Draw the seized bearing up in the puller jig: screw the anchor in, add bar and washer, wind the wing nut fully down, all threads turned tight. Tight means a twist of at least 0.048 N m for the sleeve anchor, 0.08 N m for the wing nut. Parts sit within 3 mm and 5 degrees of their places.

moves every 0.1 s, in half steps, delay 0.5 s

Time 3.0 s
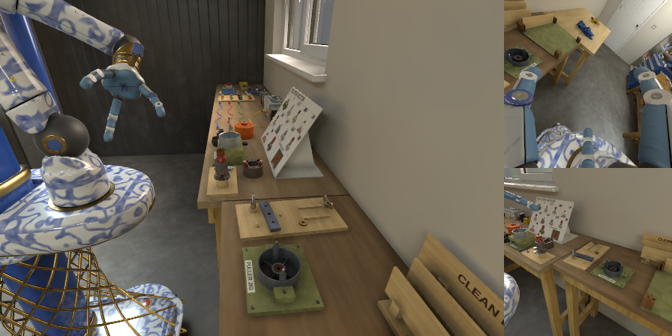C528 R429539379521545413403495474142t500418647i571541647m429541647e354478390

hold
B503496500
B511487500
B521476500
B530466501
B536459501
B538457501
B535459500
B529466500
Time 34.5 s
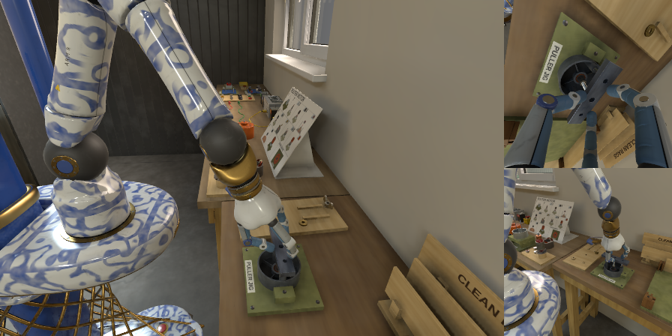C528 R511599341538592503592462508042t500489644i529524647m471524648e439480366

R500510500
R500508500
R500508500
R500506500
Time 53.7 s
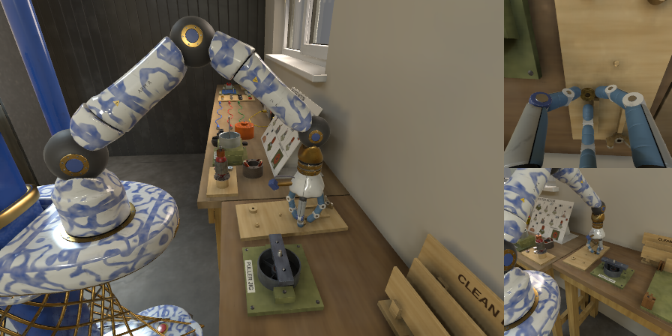C528 R535616385499600498538502593027t500479646i519511646m482511647e468505391

Rt500504500i496498500m505497499
Rt500504500i496498500m505497500
Rt500504500i496498500
Rt500504500i500501500m499500500
Rt500504501i501501500
Rt500504501
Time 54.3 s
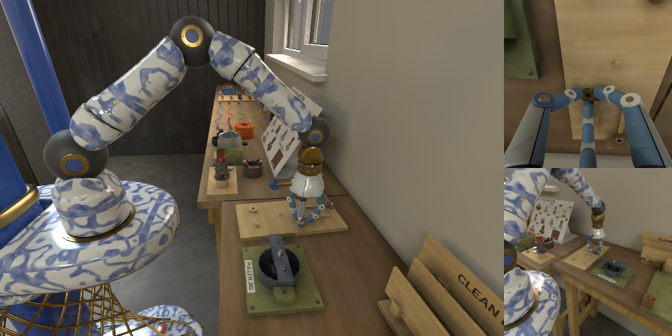C528 R535616385499600498538502593018t500483646i515509646m486508647e468505391

Rt500501499i498498499m503498499
R500504502500498500500t500503497i493495497m508496497
Rt500504497i491495496m510495496
R500502500
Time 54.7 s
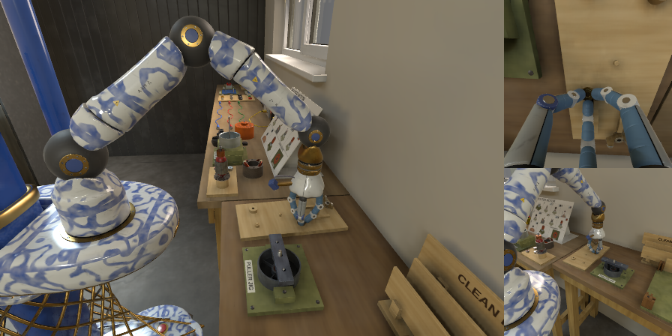C528 R535616385499600498538502593012t500488646i513508647m488507647e468505391

hold
hold
hold
hold
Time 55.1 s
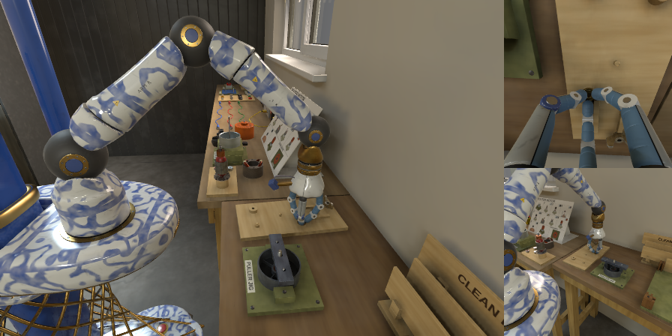C528 R535616385499600498537502593010t500489646i513507646m489506646e468505392

hold
R500500500
R500496500
R500492500
R500486498
R500482498
R500480500
R500486500
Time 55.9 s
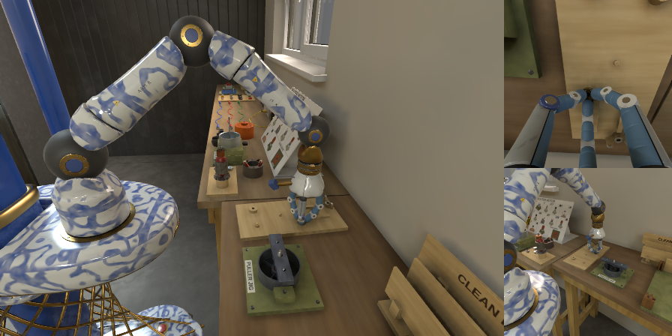C528 R535616385499600498537502593009t500489646i513507646m489506647e468505391

hold
hold
hold
R498484500
